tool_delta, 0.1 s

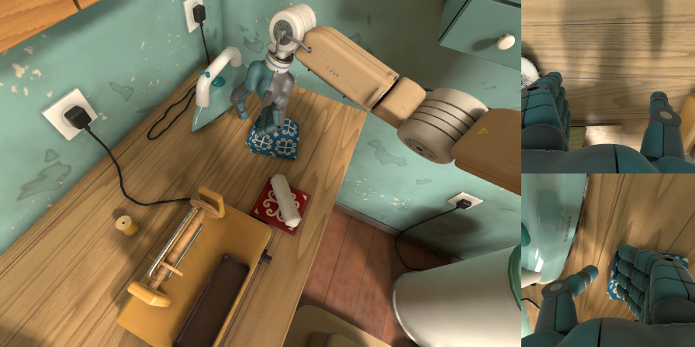R 18 517 501, -24 97 3, 96 24 -16, 36, tips 0 -33 180, 43 29 183, 14 29 183, -14 29 183, -43 29 183. L -335 481 -185, -2 100 1, 45 0 89, 156, tips 0 97 180, 43 -93 183, 14 -93 183, -14 -93 183, -43 -93 183. Camera 558, 6 86 51, 100 -7 0

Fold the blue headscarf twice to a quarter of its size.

R498498483498499491514t500491500i500509500m500509500r500509500l500509500 L500500500
